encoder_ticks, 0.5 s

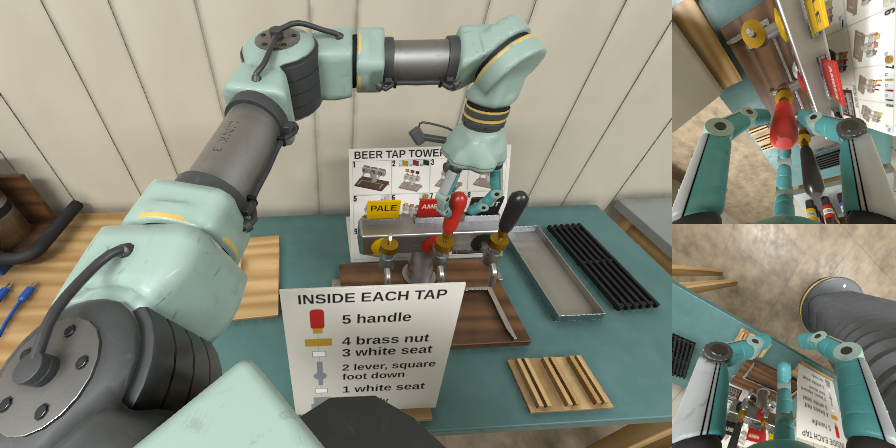R joints 120 54 -98 119 -107 118 63, 396 -260 369, 0 0 -100, -79 62 0, 35, tips 0 -25 147, 22 13 147, -22 13 146. L joints 107 37 -99 86 -113 112 66, 551 223 313, 0 0 -100, 59 81 0, 37, tips 0 26 147, 23 -13 147, -23 -13 147. Torso joints 387. Base. Head 45 42. Camera 86 59 669, 52 53 -67, 71 -71 0
3414,2667,933,3404,832,3390,2764,35,0,-25,147,22,13,147,-22,13,146,3263,2466,918,3025,760,3318,2795,37,0,26,147,23,-13,147,-23,-13,147,387,0,0,2048,2559,2525

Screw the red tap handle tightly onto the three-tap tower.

3411,2668,933,3406,831,3387,2766,35,0,-26,147,22,13,147,-23,13,147,3194,2470,1029,3026,648,3415,3548,27,0,20,147,19,-11,147,-18,-11,147,389,0,0,2048,2559,2525
